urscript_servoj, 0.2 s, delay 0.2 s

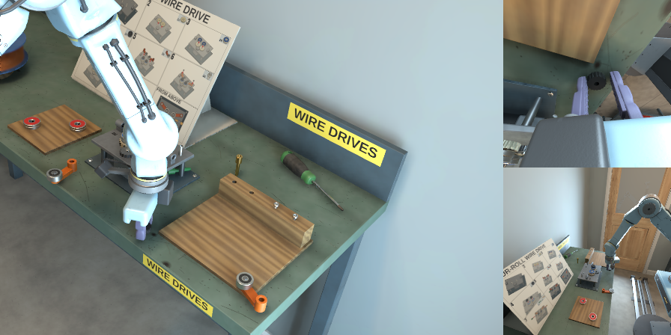R joints -1 46 -13 112 14 29 25, 528 -69 8, -1 -1 -100, -86 -51 1, 31. Torso joints 520. Base. Camera -2 -619 707, 68 44 -59, 62 -77 14
servoj([-0.0226, 0.7982, -0.2243, 1.9585, 0.2466, 0.5009, 0.4335])
rq_move(145)
set_torso([0.520])
set_base([0.000, 0.000, 0.0000])

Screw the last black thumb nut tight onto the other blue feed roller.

servoj([-0.0267, 0.7974, -0.2280, 1.9625, 0.2479, 0.4921, 0.4378])
rq_move(253)
